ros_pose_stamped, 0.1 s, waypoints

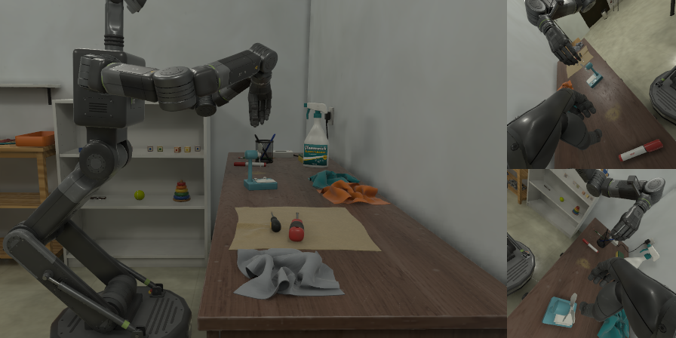R 497 -137 1012, 0 0 -100, -2 100 0, 46, tips 15 16 124, 21 77 125, 4 78 126, -12 77 122, -28 80 109. L 513 165 1009, -1 -1 -100, -3 100 -1, 32, tips 15 -23 124, 21 -71 126, 4 -71 126, -13 -71 122, -28 -73 109. Base. Camera 458 -1476 1108, 3 98 -18, 100 -3 1
right_pose: {position: {x: 0.4970, y: -0.1367, z: 1.0124}, orientation: {x: -0.011, y: 1.000, z: 0.000, w: 0.001}}
right_gripper: {position: 0.0461}
right_thumb: {thumb_x: 0.0153, thumb_y: 0.0162, thumb_z: 0.1243}
right_index: {index_x: 0.0207, index_y: 0.0770, index_z: 0.1254}
right_middle: {middle_x: 0.0042, middle_y: 0.0775, middle_z: 0.1258}
right_ring: {ring_x: -0.0122, ring_y: 0.0774, ring_z: 0.1215}
right_little: {little_x: -0.0277, little_y: 0.0797, little_z: 0.1093}
left_pose: {position: {x: 0.5125, y: 0.1652, z: 1.0092}, orientation: {x: 0.013, y: -1.000, z: 0.003, w: 0.003}}
left_gripper: {position: 0.0325}
left_thumb: {thumb_x: 0.0152, thumb_y: -0.0233, thumb_z: 0.1241}
left_index: {index_x: 0.0213, index_y: -0.0709, index_z: 0.1257}
left_middle: {middle_x: 0.0043, middle_y: -0.0706, middle_z: 0.1256}
left_ring: {ring_x: -0.0126, ring_y: -0.0709, ring_z: 0.1220}
left_little: {little_x: -0.0280, little_y: -0.0728, little_z: 0.1095}
base: {forward: 0.0000, left: 0.0000, turn_left: 0.000}

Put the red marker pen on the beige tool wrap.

right_pose: {position: {x: 0.4970, y: -0.1367, z: 1.0124}, orientation: {x: -0.008, y: 1.000, z: -0.001, w: 0.006}}
right_gripper: {position: 0.0463}
right_thumb: {thumb_x: 0.0154, thumb_y: 0.0153, thumb_z: 0.1239}
right_index: {index_x: 0.0207, index_y: 0.0771, index_z: 0.1254}
right_ring: {ring_x: -0.0121, ring_y: 0.0763, ring_z: 0.1215}
right_little: {little_x: -0.0277, little_y: 0.0799, little_z: 0.1093}
left_pose: {position: {x: 0.5126, y: 0.1672, z: 1.0092}, orientation: {x: 0.021, y: -1.000, z: 0.002, w: 0.003}}
left_gripper: {position: 0.0326}
left_thumb: {thumb_x: 0.0151, thumb_y: -0.0229, thumb_z: 0.1244}
left_index: {index_x: 0.0212, index_y: -0.0710, index_z: 0.1257}
left_middle: {middle_x: 0.0044, middle_y: -0.0708, middle_z: 0.1256}
left_ring: {ring_x: -0.0126, ring_y: -0.0710, ring_z: 0.1220}
left_little: {little_x: -0.0279, little_y: -0.0730, little_z: 0.1095}
base: {forward: -0.0005, left: 0.1076, turn_left: 0.003}
